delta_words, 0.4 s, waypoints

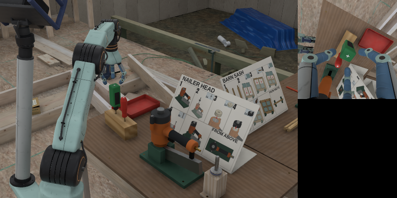R -174 717 1515, 0 100 0, 82 0 58, 64, tips 0 -40 146, 35 20 147, -35 20 147. Base. Camera 971, 0 48 88, 100 1 0

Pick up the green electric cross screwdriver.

R right 9 down 90 close 1t500501500i500500500m500500500 B500500500
